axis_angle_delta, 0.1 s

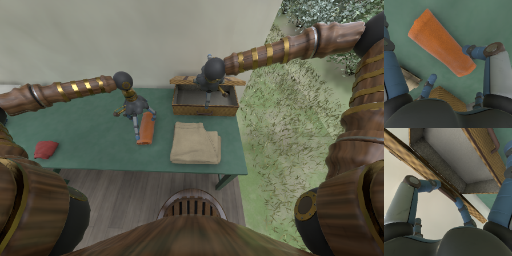R 743 -87 1075, 69 -3 -72, 4 100 0, 53, tips 0 -37 178, 139 0 161, 2 36 178, -139 0 162. L 604 316 904, 0 0 -100, -6 100 0, 100, tips 0 59 179, 146 0 157, 0 -60 179, -146 0 157. Base. Head 0 56. Camera 108 2 1552, 55 0 -83, 1 -100 0

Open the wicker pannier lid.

right position: 0.1 0.0 0.0; rotation: -0.10 -0.99 0.00 0.4; gripper: 3.9; thumb: 0.0 2.1 -0.9; index: 0.0 0.0 0.0; middle: -0.1 -3.0 -1.5; ring: 0.0 0.0 0.0
left position: 0.0 0.0 0.0; gripper: 10.0; thumb: 0.0 0.0 0.0; index: 0.0 0.0 0.0; middle: 0.0 0.1 0.0; ring: 0.1 0.0 0.1
base: 0.0 0.0 0.0
